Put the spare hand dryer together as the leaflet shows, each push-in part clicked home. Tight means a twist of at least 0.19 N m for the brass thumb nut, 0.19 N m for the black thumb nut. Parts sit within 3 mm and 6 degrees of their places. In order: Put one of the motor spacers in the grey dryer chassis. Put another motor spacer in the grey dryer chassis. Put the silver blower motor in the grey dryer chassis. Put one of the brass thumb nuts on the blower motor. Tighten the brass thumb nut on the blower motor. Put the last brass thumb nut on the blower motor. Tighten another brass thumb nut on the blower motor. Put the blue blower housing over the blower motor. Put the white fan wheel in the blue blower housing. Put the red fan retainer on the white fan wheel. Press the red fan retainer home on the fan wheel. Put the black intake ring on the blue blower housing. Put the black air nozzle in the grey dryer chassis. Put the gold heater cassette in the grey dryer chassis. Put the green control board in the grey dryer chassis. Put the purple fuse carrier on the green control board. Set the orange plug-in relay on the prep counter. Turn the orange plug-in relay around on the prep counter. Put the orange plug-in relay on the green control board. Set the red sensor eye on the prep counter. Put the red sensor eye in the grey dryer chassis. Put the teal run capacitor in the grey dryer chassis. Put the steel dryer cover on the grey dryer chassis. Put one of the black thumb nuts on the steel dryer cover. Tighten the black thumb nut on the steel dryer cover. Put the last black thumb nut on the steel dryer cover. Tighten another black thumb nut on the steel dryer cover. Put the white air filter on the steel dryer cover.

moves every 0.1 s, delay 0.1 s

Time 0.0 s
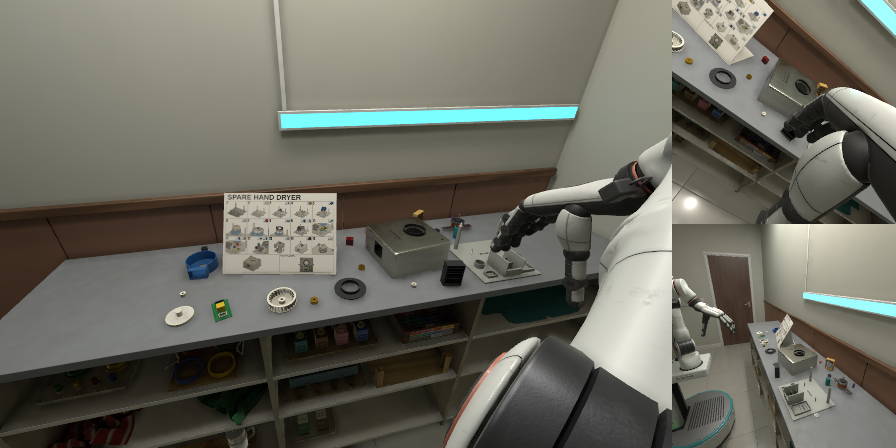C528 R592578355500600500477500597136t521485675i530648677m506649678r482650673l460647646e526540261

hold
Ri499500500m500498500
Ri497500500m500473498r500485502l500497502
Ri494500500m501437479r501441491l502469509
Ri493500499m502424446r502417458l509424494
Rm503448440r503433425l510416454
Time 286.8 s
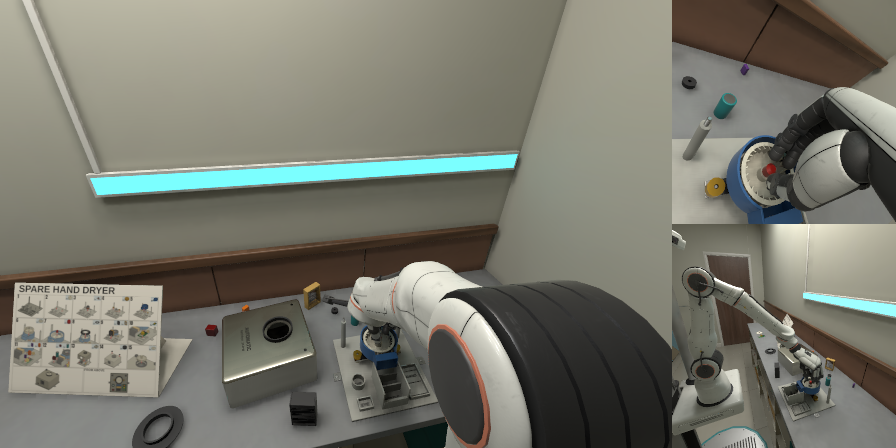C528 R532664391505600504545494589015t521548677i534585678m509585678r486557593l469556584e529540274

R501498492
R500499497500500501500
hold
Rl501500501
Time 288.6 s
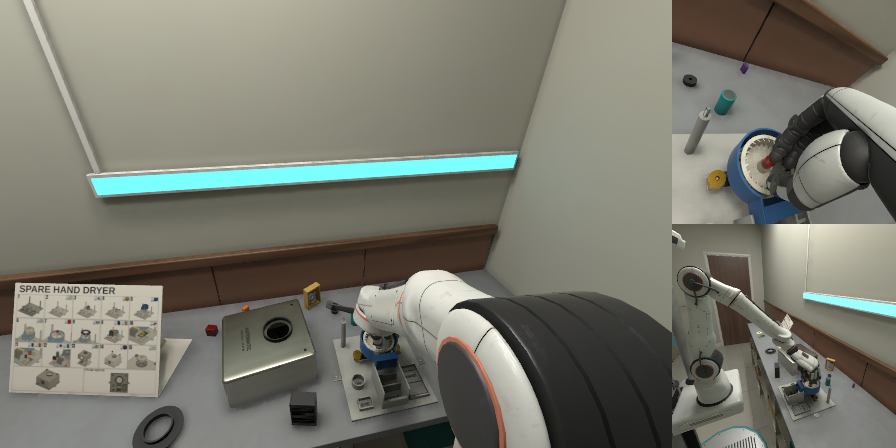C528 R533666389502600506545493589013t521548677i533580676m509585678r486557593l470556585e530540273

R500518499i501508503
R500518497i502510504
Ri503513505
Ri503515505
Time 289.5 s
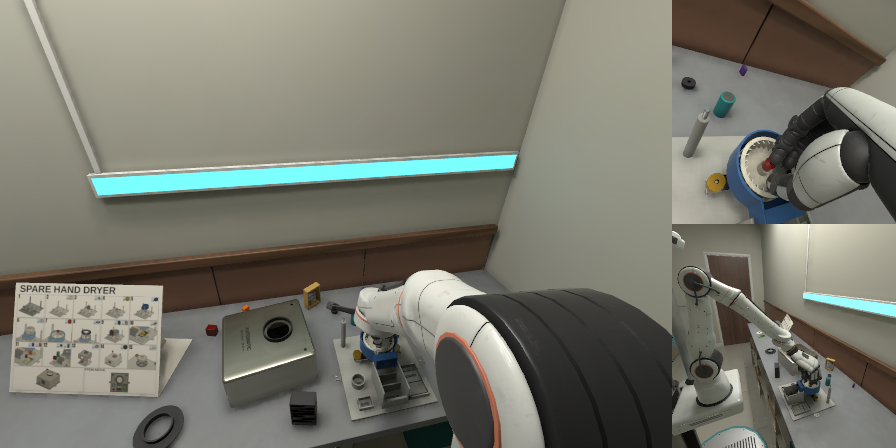C528 R533666390502600508546492589013t521548677i532579676m509585678r486557593l470556585e530540274

R500499497i504520505
R500495499
R499491500i499493498
R499493499i497486497
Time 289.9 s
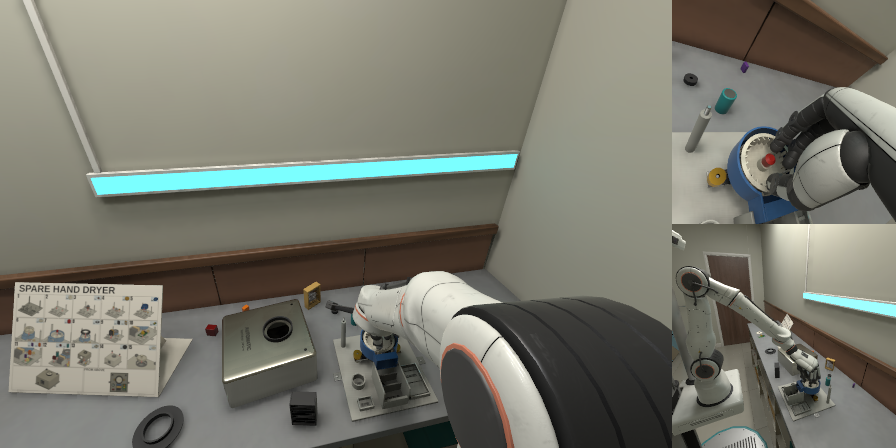C528 R533664388502600505545494589023t521548677i537600681m509585678r486557593l470556585e530540271

Ri497488497
Ri499494499
hold
R501498500t500497500i500502500m500503501
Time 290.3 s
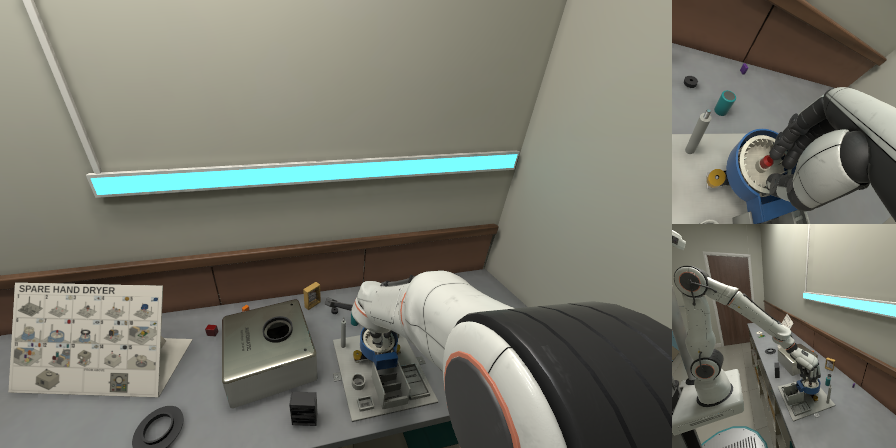C528 R532663388502600505545495589016t521548677i534586678m509585678r486557593l470556585e530540270

R500492500t500492499i500508499m500509500
R498486499t500487500i500513500m500513500
R486484495t500484500i500516500m500516500
R473485491500501500500t500483500i500517500m500517500
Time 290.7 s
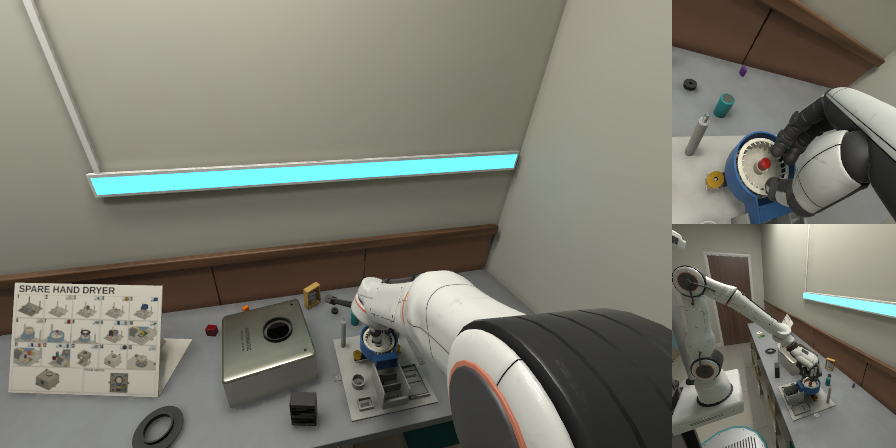C528 R532660388502600505545495589032t521540677i534593678m509594678r486557593l470556585e530539268

R461491487t501482500i500517500m500517500
R453497485499501500500t501482500i500517500m500517500
R449501483t500486500i500513500m500513500
R449501483499501501500i500507500m500507500
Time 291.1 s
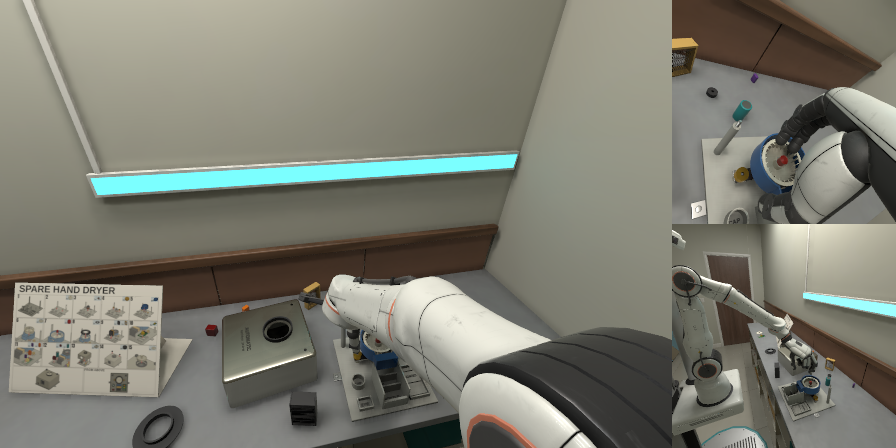C528 R516655383503600505547494588077t521518677i534616678m509616678r486557593l470556585e531539264

R450501483498501501500
R449501484498501501500
R448501484
R450501484499501501500
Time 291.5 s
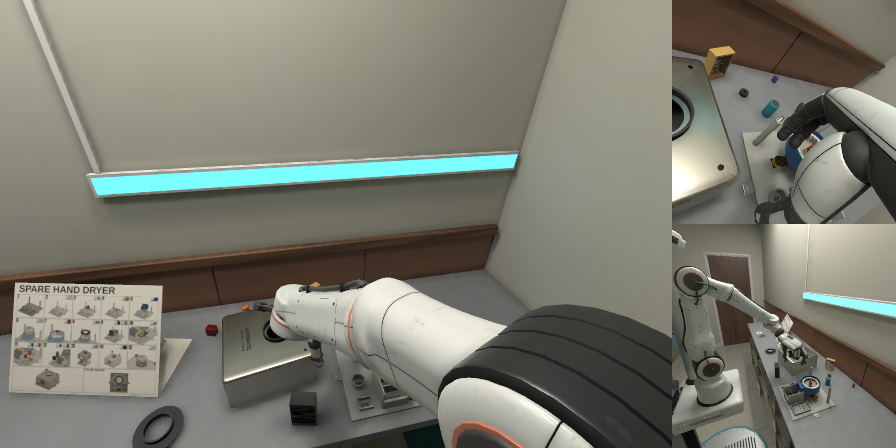C528 R491655375503600505549494587092t521510677i534623678m509623678r486557593l470556585e527540269

R450501484
R449500484498501501500
R449500484
R449500484
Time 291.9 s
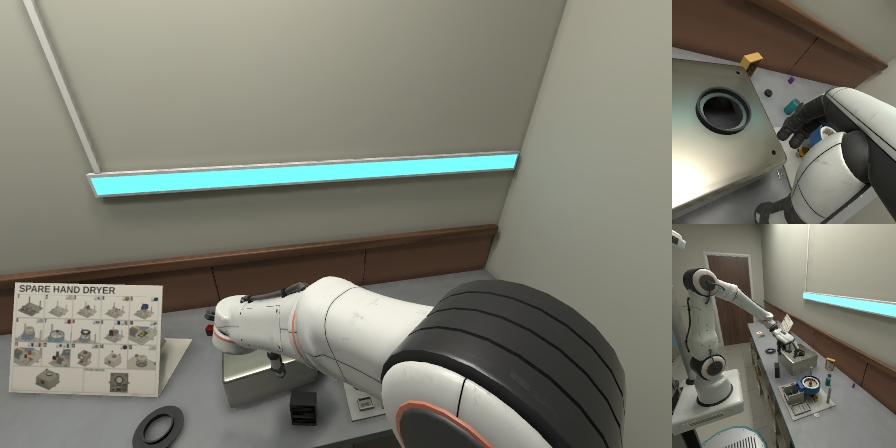C528 R471656369503600504551495586092t521510677i534623678m509623678r486557593l470556585e521540274

R449501484499501501500
R450500484
R450500484499501501500
R450500483
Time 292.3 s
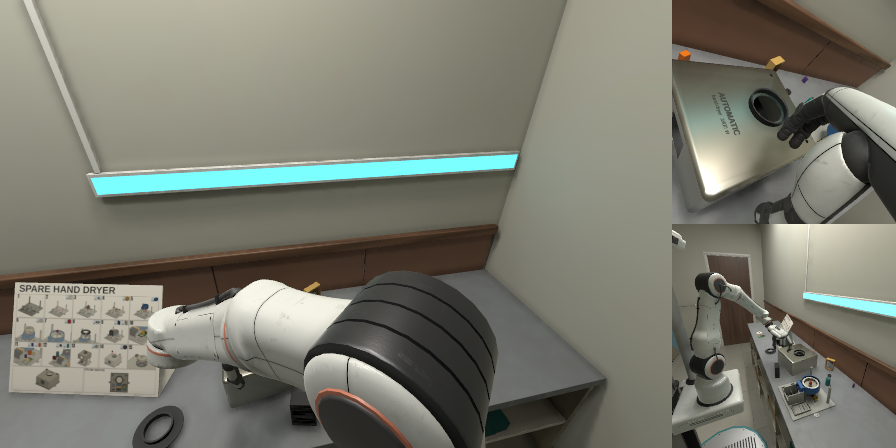C528 R446655361504600504552495585092t521510677i534623678m509623678r486557593l470556585e506544280

R450501483499501501500
R450500484
R449500485499501501500
R449500484
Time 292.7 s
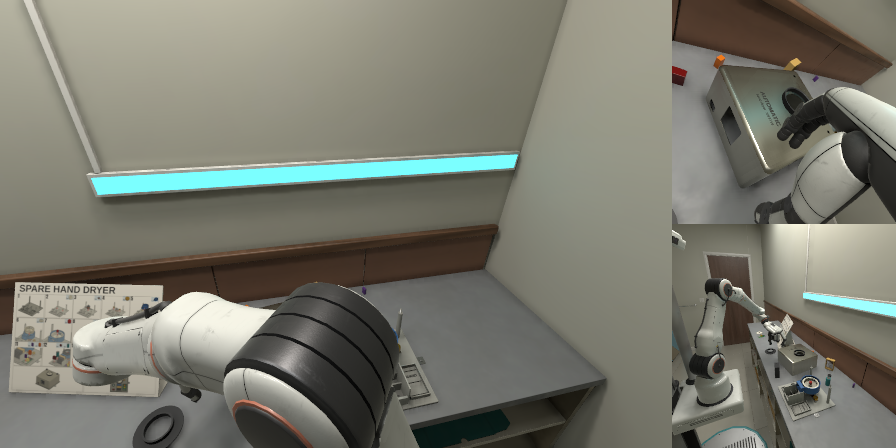C528 R426656354504600503554496584092t521510677i534623678m509623678r486557593l470556585e495549282

R451503484499501502500
R452507484
R457518486
R463529488500501501500
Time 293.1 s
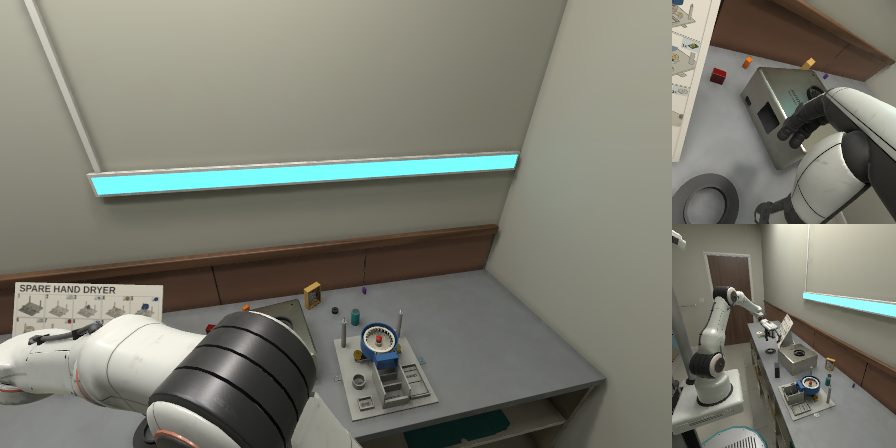C528 R402658347503600502555497583092t521510677i534623678m509623678r486557593l470556585e476561283

R474539492
R485542496
R494535498
R499524499
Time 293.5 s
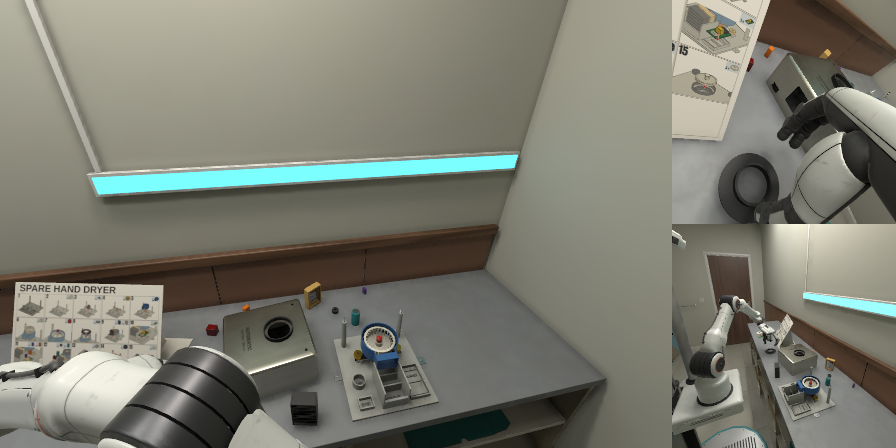C528 R392673344504600502556496583092t521510677i534623678m509623678r486557593l470556585e467570284

R502511500
hold
hold
hold
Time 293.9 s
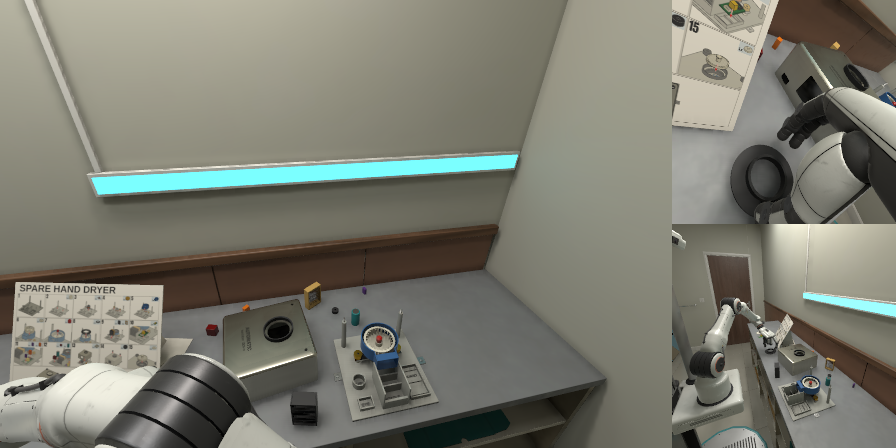C528 R391679343503600502556497583092t521510677i534623678m509623678r486557593l470556585e465572285

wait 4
R502499500
hold
hold
hold
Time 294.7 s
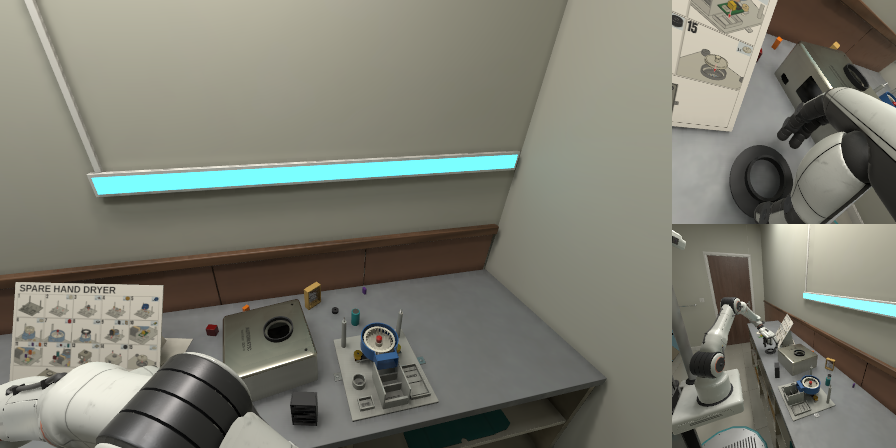C528 R391679344502600502556497583092t521510677i534623678m509623678r486557593l470556585e465572285

R501506499
R501513498499500500500
R501516498
R501514500
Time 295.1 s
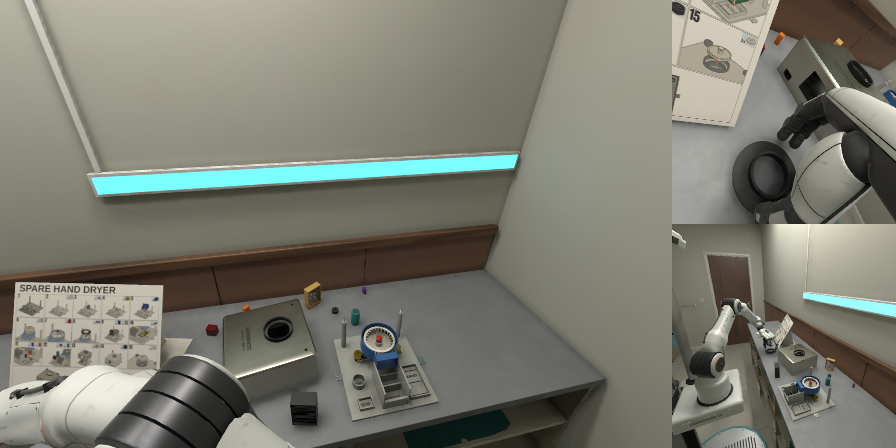C528 R391683343503600501556498583092t521510677i534623678m509623678r486557593l470556585e464573285

R502511500
R502507500
R501503499
hold
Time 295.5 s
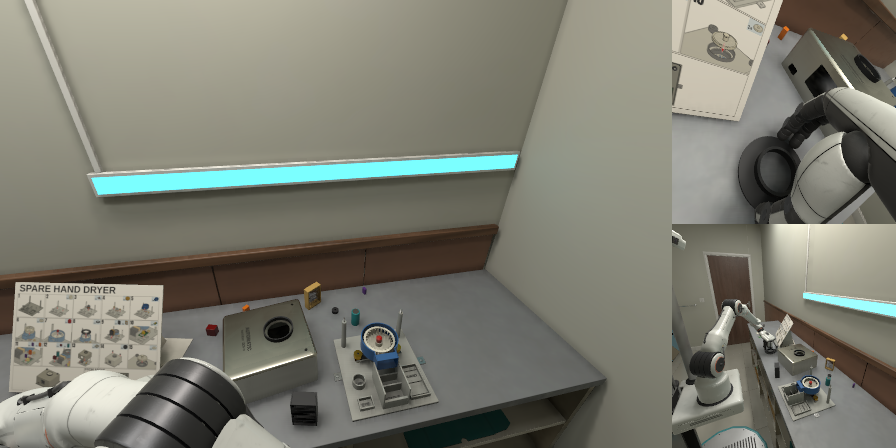C528 R391688343502600501556498583092t521510677i534623678m509623678r486557593l470556585e463575286

Rt501500500
hold
Rt501504500i500498500m500497500
Rt501505500i500496500m500495500
hold
Rt500506500i500495500m500499500
Ri500495500
Ri500495500
Ri500495500m500499500
Rt501506500i499500500
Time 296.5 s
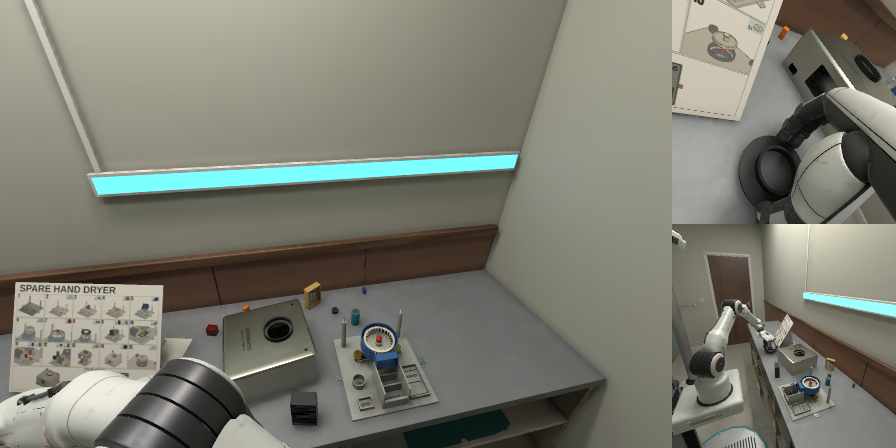C528 R391688343502600501556498583088t521512676i534618678m509623678r486557593l470556585e463575286

hold
Rm500499500
Rm500500499
Rt500506501i501500500
hold
Rm500499500
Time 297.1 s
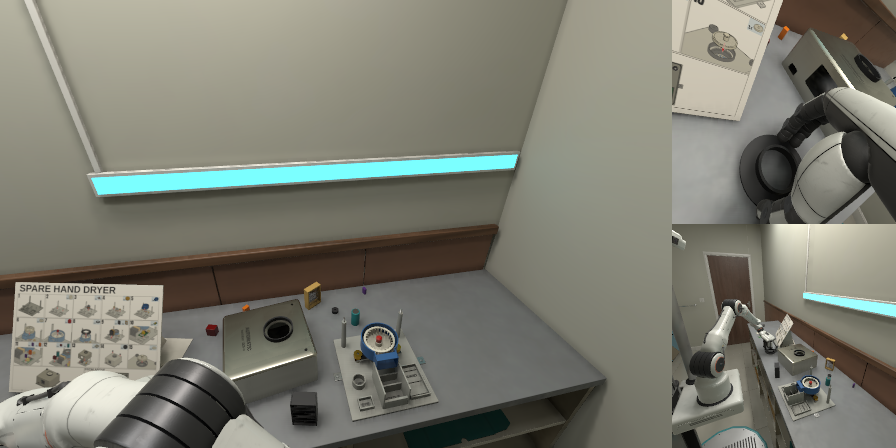C528 R391688343502600501556498583088t521514677i534621678m509626678r486557593l470556585e463575286

Rt501504500m500499500
Rt501503499
Rt501500500i499499500
Rt501504500i499497500m500497500r500500498l500500498
Rt501508500i499495500m500495500r500500496l500500496
Rt501509500m500495500r500500496l501500496
Rr500500496l501501496
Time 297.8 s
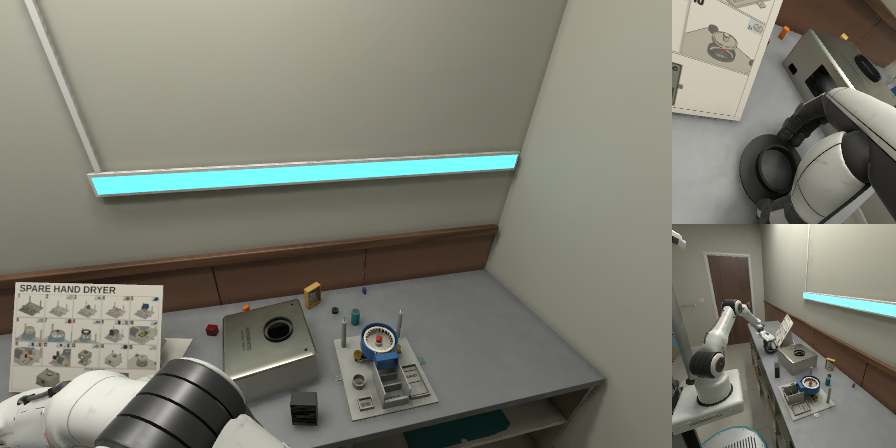C528 R391688343502600501556498583087t521514677i534621678m509626678r486557591l470556583e463575286

Rr500500496l501501496
Rr500501496
Rr500501496l500501497
Rr499501496l500501497
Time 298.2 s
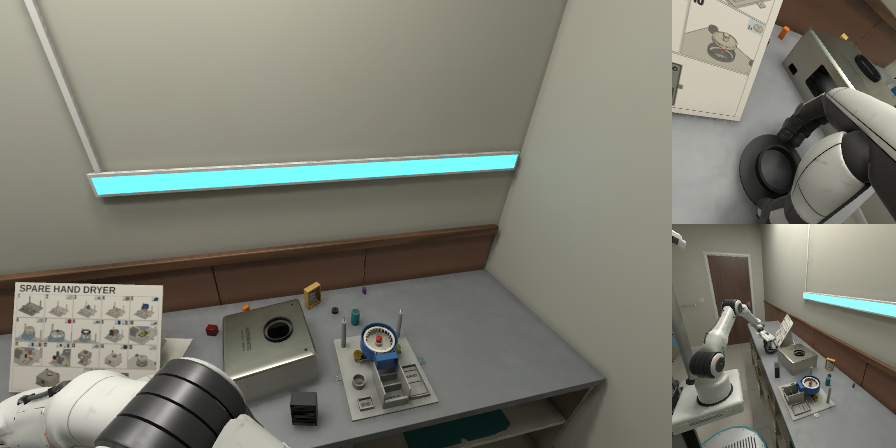C528 R391688343502600501556498583086t521515677i534620678m509625678r486557586l470557578e463575286

hold
R502500499r499501497l500501497
R502499499
Rr500502498l500501498
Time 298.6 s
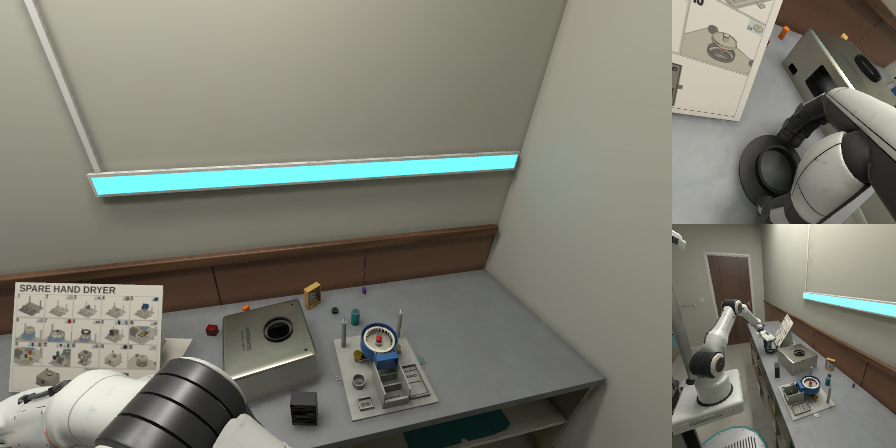C528 R391687343502600501556498583082t522518677i534619678m509624678r486558582l469558574e463575286

hold
Rr500502499
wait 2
R501494499
R501486500
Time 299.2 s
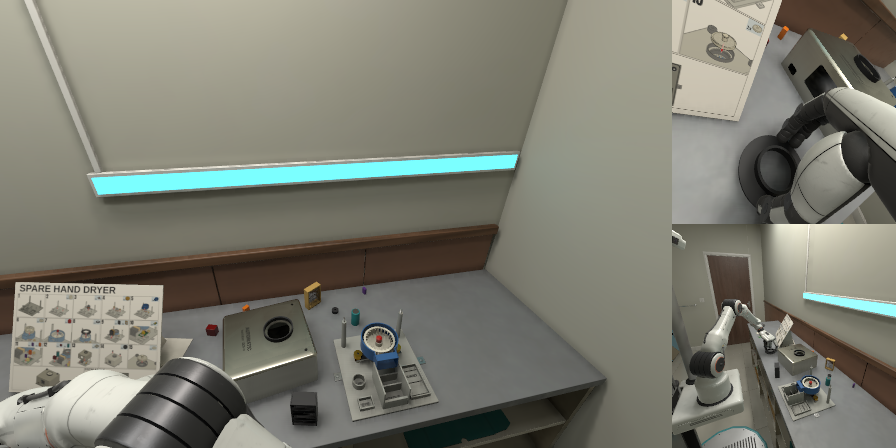C528 R391687343502600501556498583082t522518677i533619678m509624678r486561580l469559572e463575285

R501473500i500497500
R503463501
R508455502
R514451504
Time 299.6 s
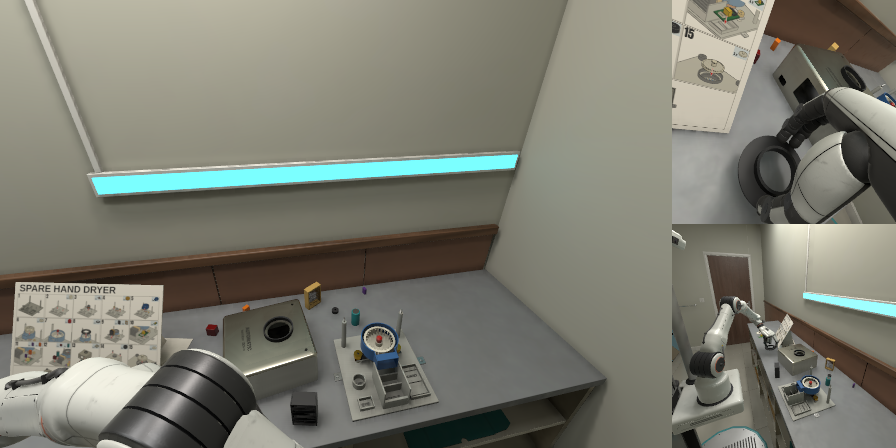C528 R392675343502600501556498583082t522518677i534619678m509623678r486561580l469559572e467571285

R523454508
R532461511
R541471514
R547480516
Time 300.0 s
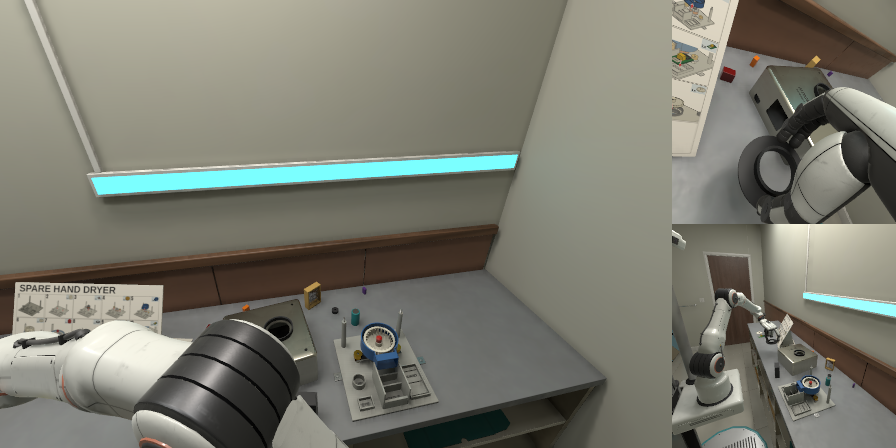C528 R406655348502600501556498583082t522518677i534618678m509623678r486561580l469559572e482557283

R550490517
R550495517
R551498517
R551499518
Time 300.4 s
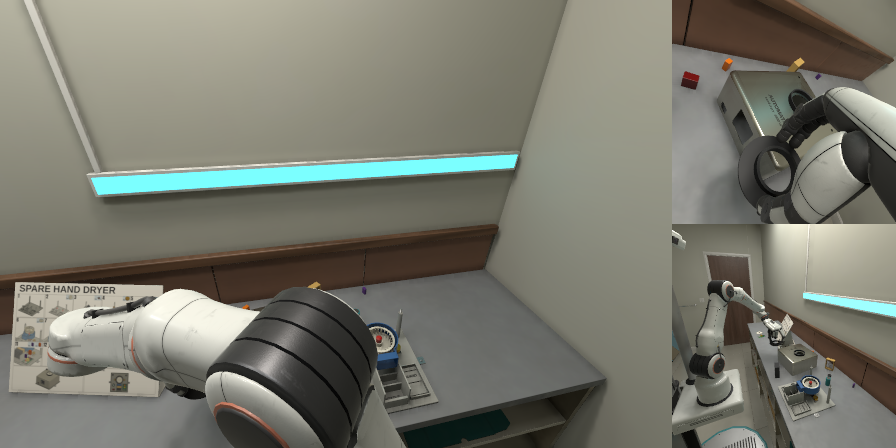C528 R424652355502600501556498583082t522518677i534618678m509623678r486561580l469559572e493550282

R551500517
R551500517
R550499517
R550499517
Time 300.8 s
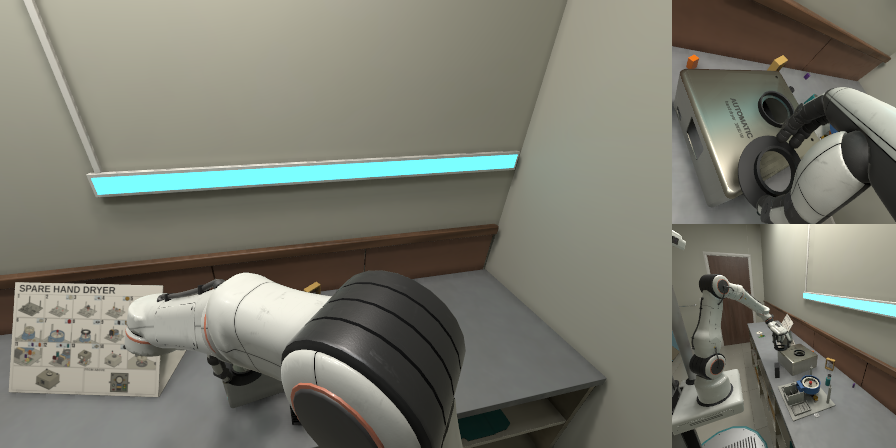C528 R446652363502600500556499583082t522518677i534618678m509623678r486561580l469559572e507544280

R552499518
R552499518
R550499517
R550500517
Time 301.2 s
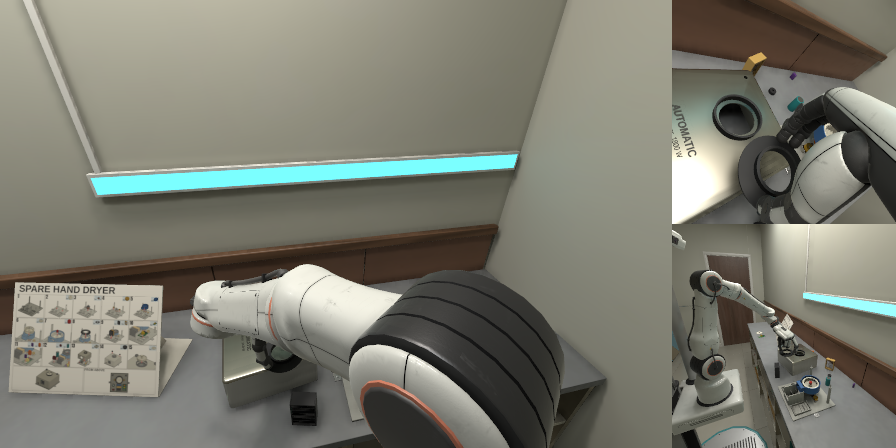C528 R471652372502600500556499583082t522518677i534618678m509623678r486561580l469559572e520541275

R551500518
R551499518
R551499518
R551499517
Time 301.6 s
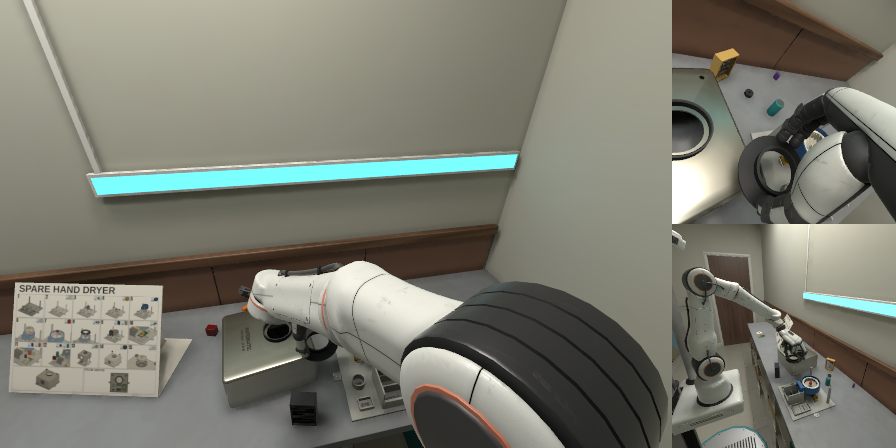C528 R493652379502600500556499583082t522518677i534618678m509623678r486561580l469559572e526540272

R551499517500500499500
R550499518
R551499519
R550500518
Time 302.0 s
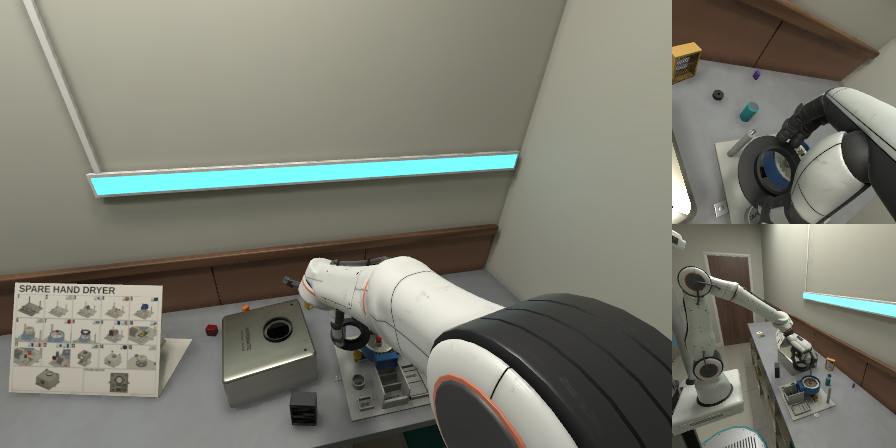C528 R512652386502600499555500583082t522518677i534618678m509623678r486561580l469559572e528540270

R547504517
R540509514
R525514509
R509517503
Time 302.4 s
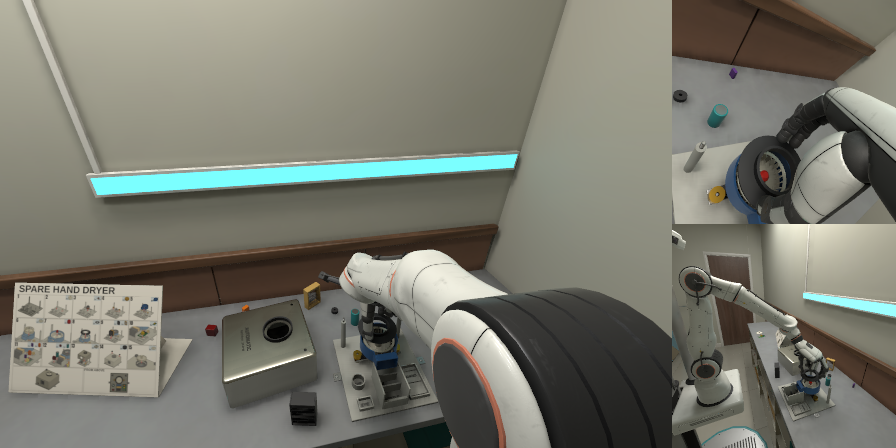C528 R531655393502600499556500583082t522518677i534618678m509623678r486561580l469559572e529540273

R501511500
R500504500
hold
hold
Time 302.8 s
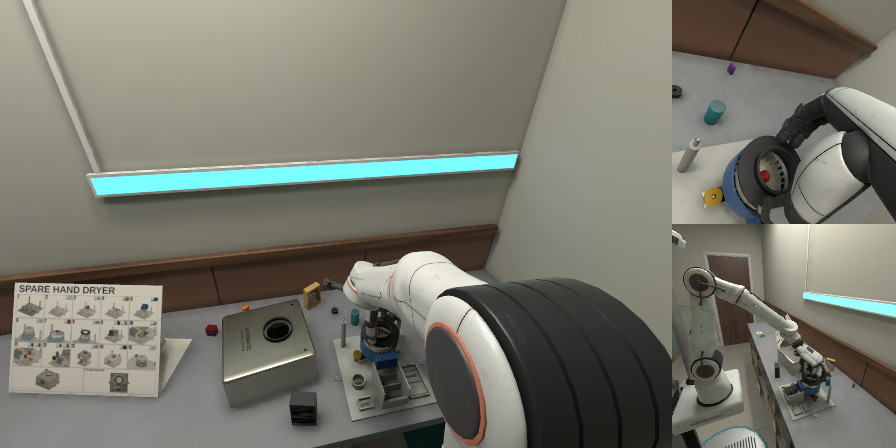C528 R532659393503600500556498583082t522518677i534618678m509623678r486561580l469559572e529540276

hold
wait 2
R499499500
hold
hold
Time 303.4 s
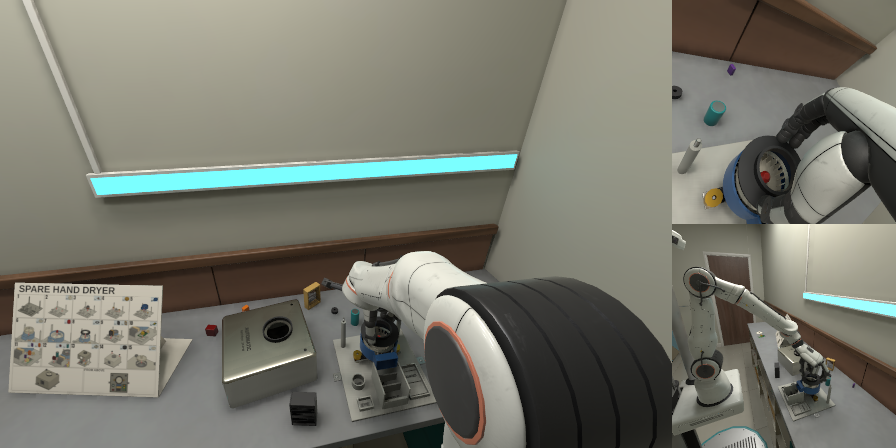C528 R532659393503600500556498583082t522518677i534618678m509623678r486561580l469559572e529540277

R501500499
hold
R501502498500500501500
R500507497499501502500
R501510497499501502500
R501509499
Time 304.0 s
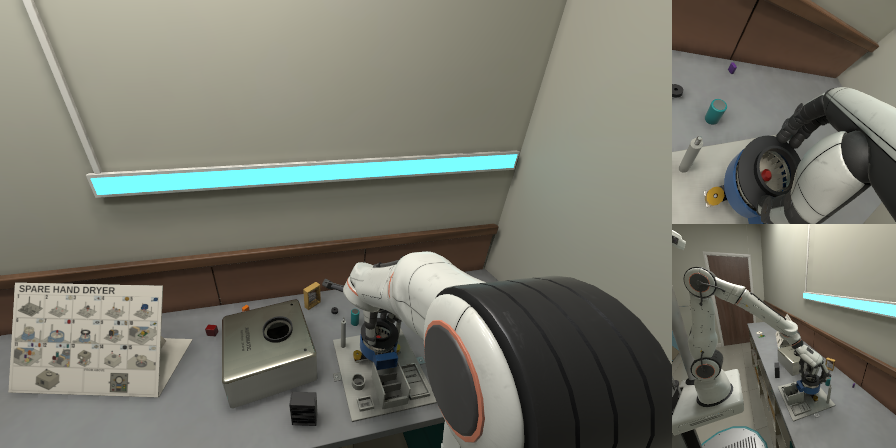C528 R532661393501600500556500583082t522518677i534618678m509623678r486561580l469559572e529540277

R500509499
R500510499
R500512499
R500517498
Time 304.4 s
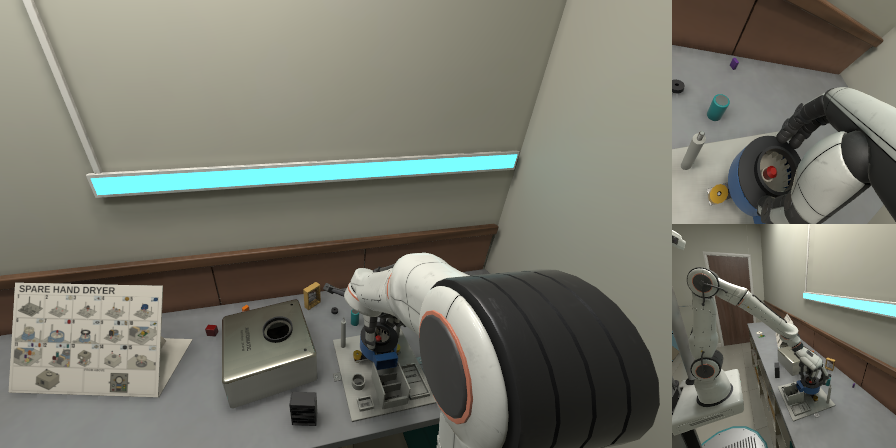C528 R532664393501600500556500583082t521517677i534618678m509623678r486561580l469559572e529541279

R500518498
R500518497
R500518497498499500500
hold
hold
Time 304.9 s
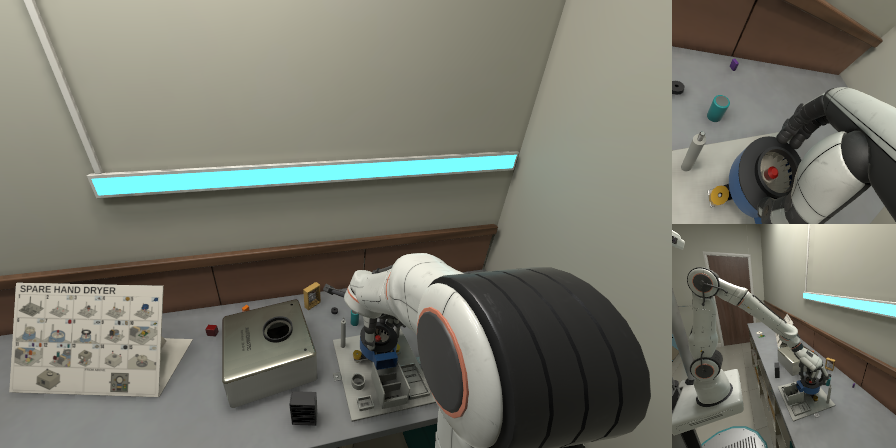C528 R532665394500600501556499583082t520516676i533617678m508622677r486561580l469559572e529541281

R501512497
R501506497
R501500498
R500496498
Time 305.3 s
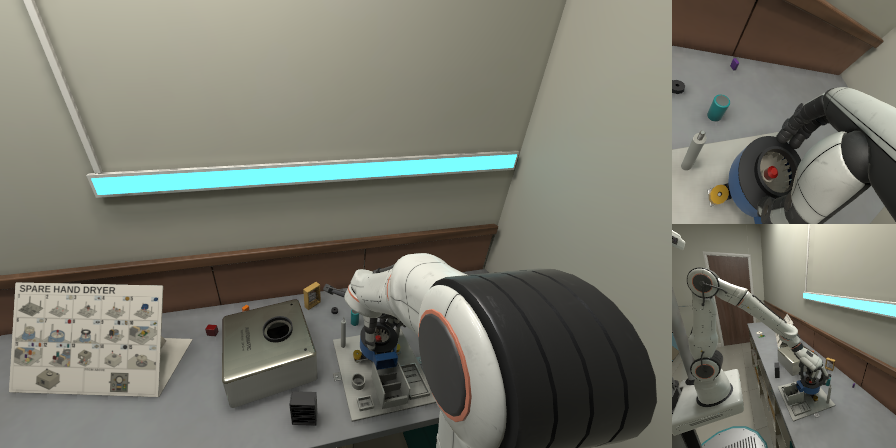C528 R532664393501600500556500583082t521517677i534618678m509623678r486561580l469559572e529541279

R500495499
hold
hold
hold
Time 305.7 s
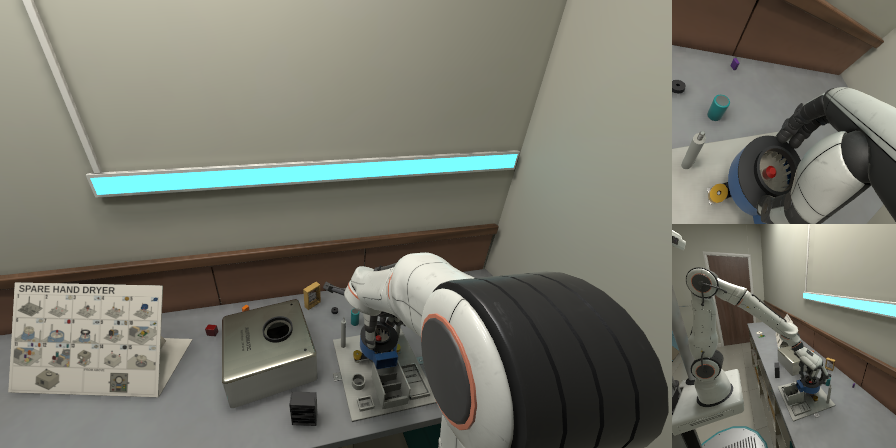C528 R532663393500600499556500583082t522518677i534619678m509624678r486561580l469559572e529540278

R501500499t500504500l500500501
R501501499t500499500i500501500m500499500r500499502l502497503
Rt500493500i500504500m500501500r500497509l501498506
R500500499t500491500i500506500r500497512l501498507
Rl500499505
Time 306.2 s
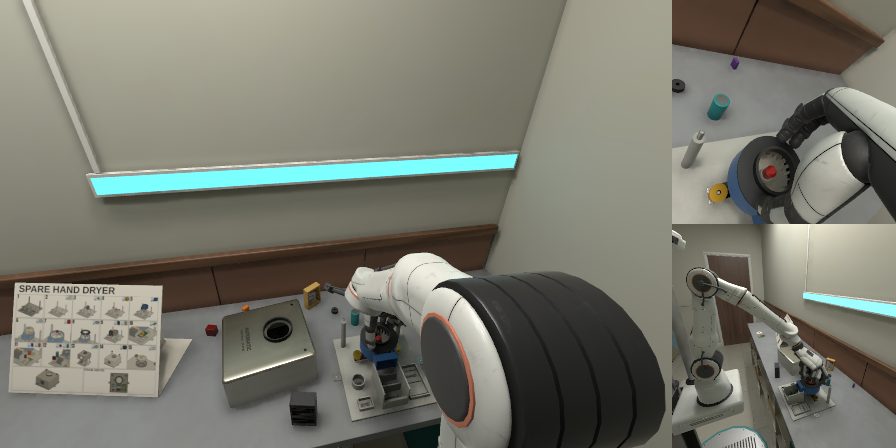C528 R532664393500600499556500583087t522514677i534621678m509624678r486558586l469557577e529541278

Ri500502500r500500506
Rl500500502
R501495500r500500501l501500502
R501490500l501500503
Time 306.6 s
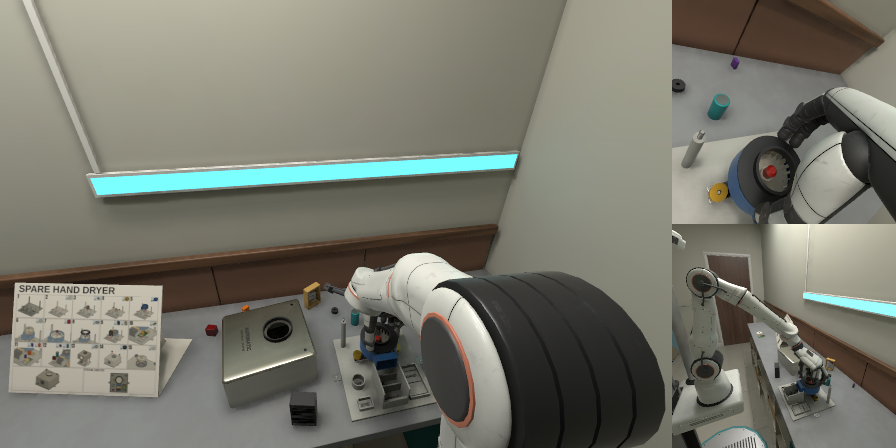C528 R532664392500600499556501583094t522509677i534624678m509624678r486557594l469556582e529540278

R500488499
R500489499l500500502
R500493500
hold
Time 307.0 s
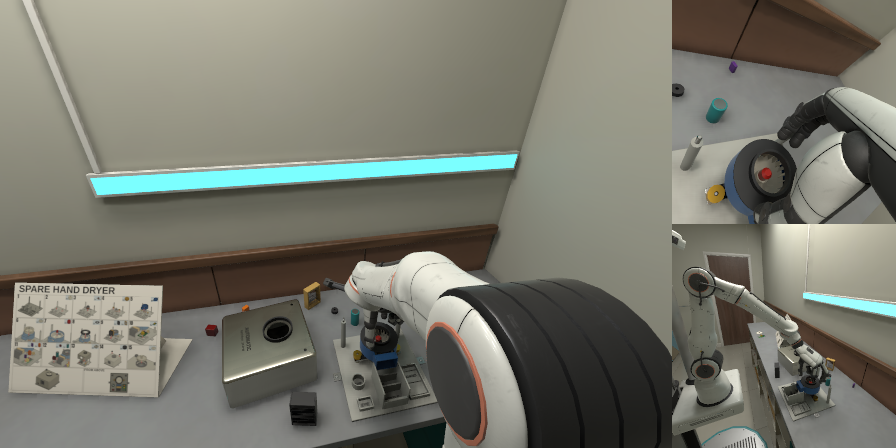C528 R532659392500600499556500583094t522509677i534624678m509624678r486557594l470556584e529540276

hold
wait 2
Rt500499500i500501500m500499500
Rt500494500i497507501m499482495
Rt500485500i493516500m498452471
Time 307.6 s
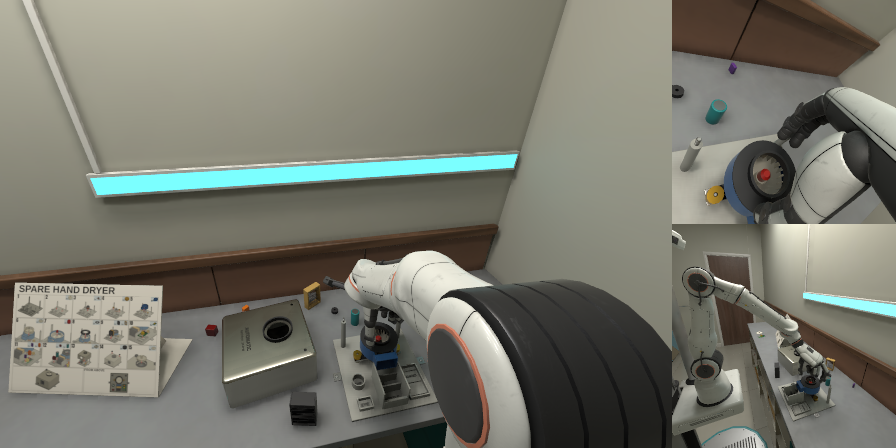C528 R532659393500600499556500583094t522508677i534625678m509623678r486557594l470556585e529540276

Rt500480499i491520498m499445446
Rt500483498i491515497m501463444
hold
Rm501496487
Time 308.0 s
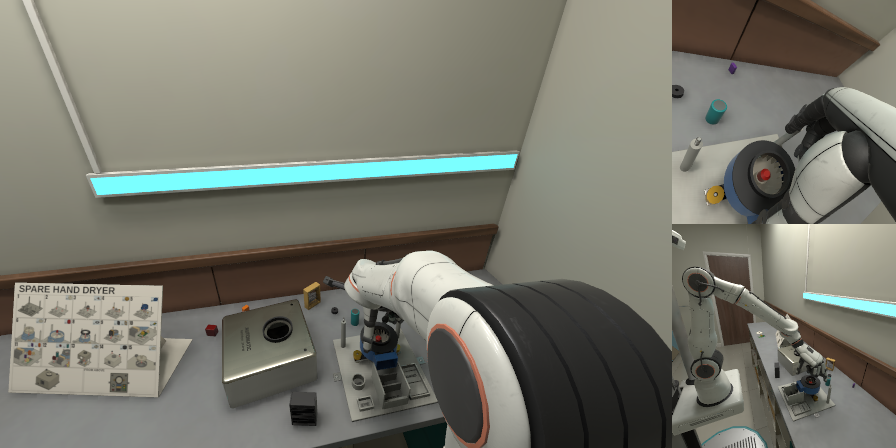C528 R532659393500600499556500583096t521488676i524646677m508564624r486557594l470556585e529540276

Rm500499492
Rt500499500m500501494
Rm500501496
hold
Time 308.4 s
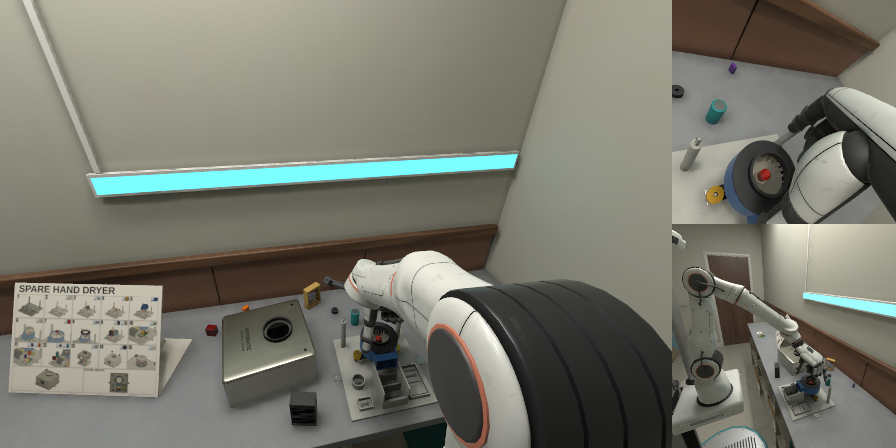C528 R532659393500600499556500583099t521484675i521649676m509561607r486557594l470556585e529540276

R500499499
R499492496500503500500
R497484492500506500500
R493486487500510500500
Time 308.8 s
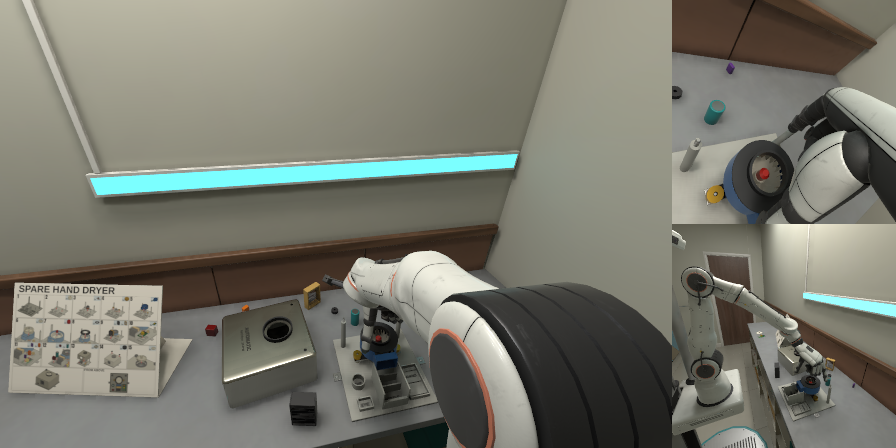C528 R531656391500600499560500580100t521484675i521649676m509562606r486557594l470556585e529540273

R489494482500515500500
R487499478500517500500
R488501477500517500500
R488501478499517500500
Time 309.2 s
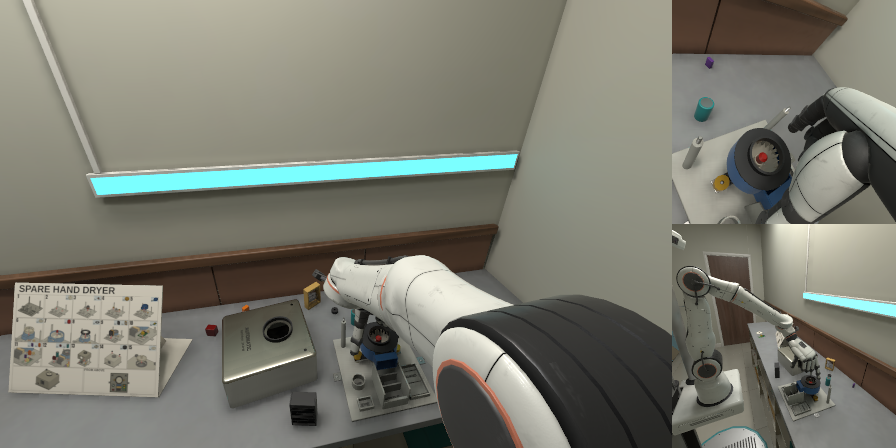C528 R526654382500600501577499564100t521484675i521649676m509562606r486557594l470556585e529540270

R487502478499518500500
R487502478499518500500
R488502478499517500500
R488501479498517500500
